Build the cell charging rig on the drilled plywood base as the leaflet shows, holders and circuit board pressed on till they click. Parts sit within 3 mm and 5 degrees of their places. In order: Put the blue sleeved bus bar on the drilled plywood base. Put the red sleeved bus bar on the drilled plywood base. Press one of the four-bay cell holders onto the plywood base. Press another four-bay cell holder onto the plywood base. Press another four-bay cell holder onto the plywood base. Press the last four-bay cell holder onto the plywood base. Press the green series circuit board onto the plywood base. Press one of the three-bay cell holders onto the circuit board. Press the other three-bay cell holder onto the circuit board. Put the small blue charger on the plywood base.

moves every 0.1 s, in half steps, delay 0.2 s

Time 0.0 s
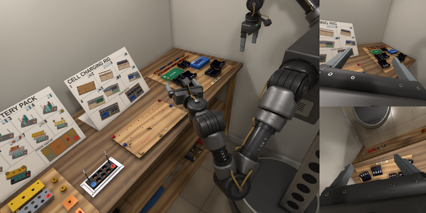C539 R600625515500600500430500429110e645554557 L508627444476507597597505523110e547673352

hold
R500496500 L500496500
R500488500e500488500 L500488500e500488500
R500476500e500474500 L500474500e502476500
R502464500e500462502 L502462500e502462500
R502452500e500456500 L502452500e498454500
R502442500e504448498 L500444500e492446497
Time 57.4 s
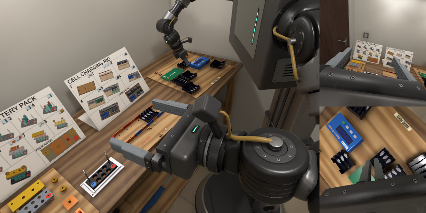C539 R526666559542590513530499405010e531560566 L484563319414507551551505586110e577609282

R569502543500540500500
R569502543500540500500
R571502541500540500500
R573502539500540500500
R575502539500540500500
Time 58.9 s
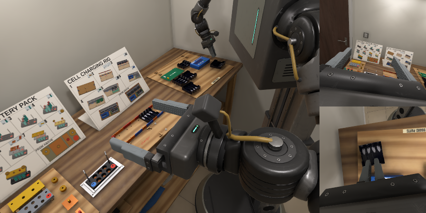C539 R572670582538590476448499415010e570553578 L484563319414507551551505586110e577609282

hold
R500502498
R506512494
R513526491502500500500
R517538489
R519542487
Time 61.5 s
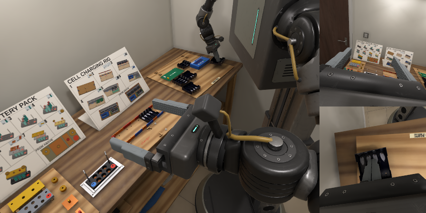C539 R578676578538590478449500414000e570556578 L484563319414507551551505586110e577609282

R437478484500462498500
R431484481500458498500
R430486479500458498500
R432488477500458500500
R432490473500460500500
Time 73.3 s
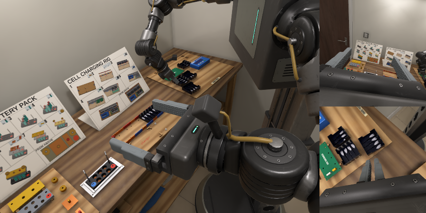C539 R506666507553583519535499406010e492563526 L484563319414507551551505586110e577609282

R519500517500540496500e529500546
R519500517500540498500e533502550
R517500519500540498500e542506553
R517500519500540498500
R517500519500540498500
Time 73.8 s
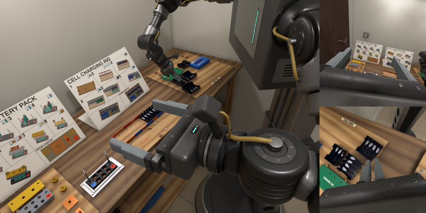C539 R510666511558581500501499400010e500563538 L484563319414507551551505586110e577609282

R517502517500540498500
R515502517500540496500
R515502517500540496500
R515502517500540498500
R515502517498540498500
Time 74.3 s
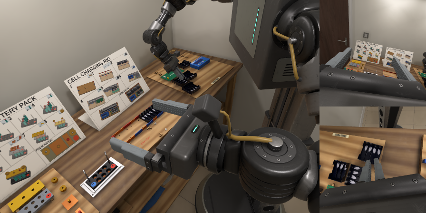C539 R515666516556580477463500407010e513565552 L484563319414507551551505586110e577609282

R515504517498540498500
R513506515498538498500
R513508513500534498500
R511510509500530498500
R510514505498522500500
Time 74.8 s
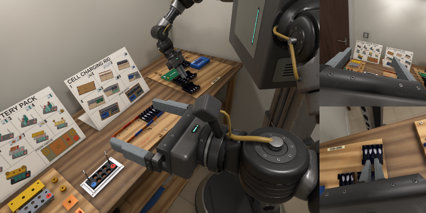C539 R518667520548579461437500423010e524566560 L484563319414507551551505586110e577609282

R508514503498514500500
R504510502500508500500
hold
hold
hold
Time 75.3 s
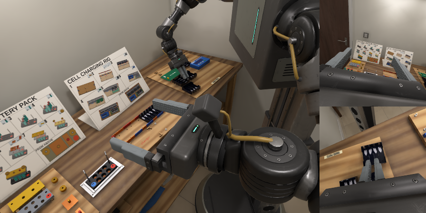C539 R520670521542578454426500433010e530568564 L484563319414507551551505586110e577609282

R508510493
R513520487
R519530481500500502500e500512496
R518534477
R520534477
R519532479
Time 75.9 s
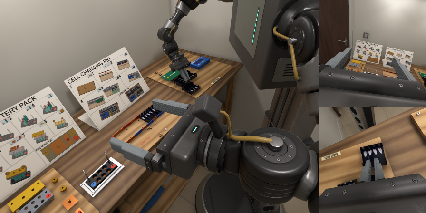C539 R522673519542578454426500433010e530569564 L484563319414507551551505586110e577609282

R515528485
R513524487
R509520489
R509516489
R504510494
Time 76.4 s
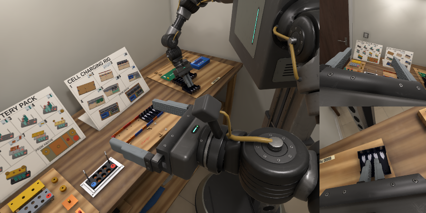C539 R526681514541579454426500433010e530574562 L484563319414507551551505586110e577609282

hold
R500500500502502500500
hold
hold
hold
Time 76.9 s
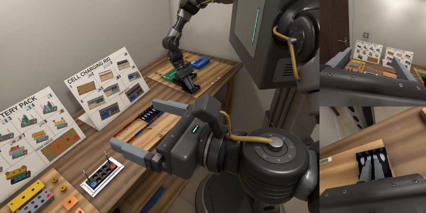C539 R527683512541579454426500433010e530576561 L484563319414507551551505586110e577609282

R500500500500500500490
hold
hold
hold
hold
hold
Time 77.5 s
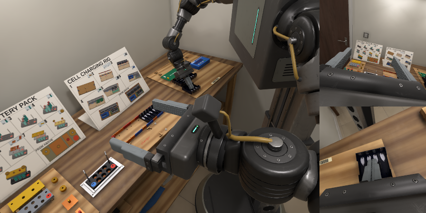C539 R527683512541579454425500434000e530576561 L484563319414507551551505586110e577609282

R500492500
R500476500
R500460500500498500500
R500450500500494500500
R496450494500486500500
R489460489500476500500
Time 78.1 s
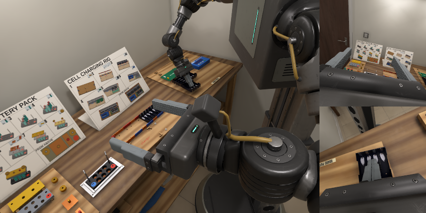C539 R527678512541579455426500433000e531573563 L484563319414507551551505586110e577609282

R483470483500466500500e448486473
R481478479500462500500e437490464
R478482475500460498500
R476486474500458498500
R474488474500458500500
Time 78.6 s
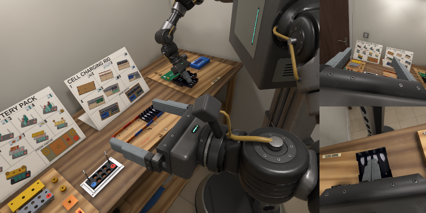C539 R524670509551579466445500417000e524569560 L484563319414507551551505586110e577609282

R474490476500460500500
R474490476500460500500
R474492474500460500500
R472494472500458500500
R472494474500458500500
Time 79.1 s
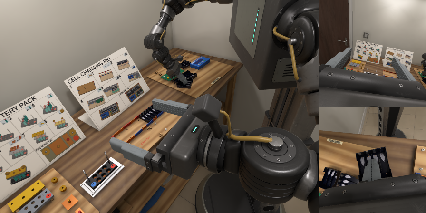C539 R517667502560579488481499402000e505569543 L484563319414507551551505586110e577609282

R470494474502460500500e447492423
R470494474502460500500e451490421
R470496474500460500500e452492417
R468496472500458500500e456484413
R468496472500460500500e460482413
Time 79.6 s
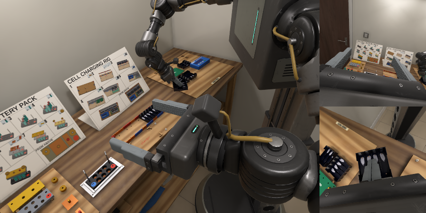C539 R510665496561579508513500401000e494567528 L484563319414507551551505586110e577609282

R468496472500460500500e464484410
R466498472500460500500
R466498472500458502500
R466498472500458502500
R466498472500460500500
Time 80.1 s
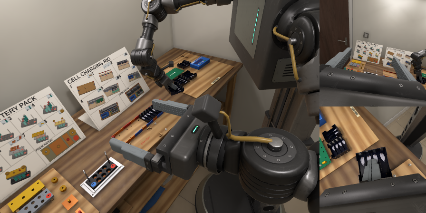C539 R501665488553579530550500413000e484564502 L484563319414507551551505586110e577609282

R466498470500460500500
R466498470500460500500
R464498470502460502500
R464500468502458502500
R464498468500458500500
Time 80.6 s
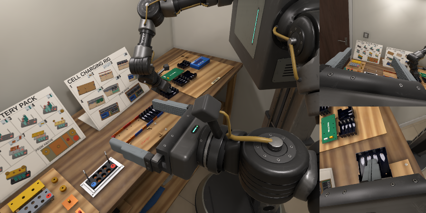C539 R493664482541579545574500433000e482563487 L484563319414507551551505586110e577609282

R464498470500460500500
R462498469500460500500
R464500468500458500500e508492437
R464500468500458502500e508492439
R462500469500460502500e510490445
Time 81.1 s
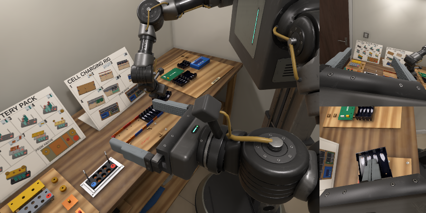C539 R483664473521579558594500467000e483562467 L484563319414507551551505586110e577609282

R462502467500460500500e511500455
R462502467500460500500e511500461
R464502466500458500500e510504465
R462500467500458502500e510498465
R464502464500460500500e510500471
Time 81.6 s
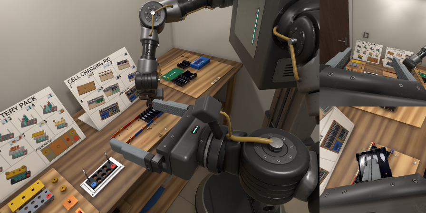C539 R473664464499579561600500502000e486561456 L484563319414507551551505586110e577609282

R464502464500460500500e507508483
R463504462500460500500e506518496
R462506465500460502500e504518502
R462506465500458502500e504514500
R464508464500458500500e502514502
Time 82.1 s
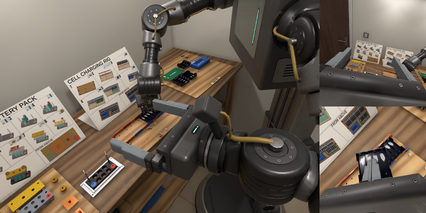C539 R464665455478579557593500536000e488564452 L484563319414507551551505586110e577609282

R463508462500458500500e502510500
R466512464500460502500e502512502
R468516464498464502500e502516504
R472518470498468500500e501522512
R476520476500472500500e501526516
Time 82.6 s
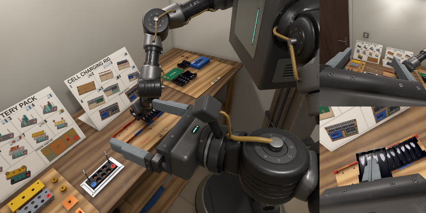C539 R456667447461579548577500564000e488566452 L484563319414507551551505586110e577609282

R483524483500480500500e503530516
R489526487500486500500e505532512
R496526494e507528510
R498520498e506522504
hold
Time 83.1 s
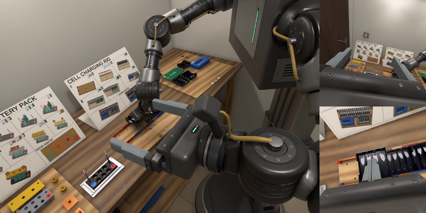C539 R451674442453579539564500577000e489575455 L484563319414507551551505586110e577609282

R500502500
hold
hold
R500502502
R500506502498500500500e501512508
R500510502e503520510
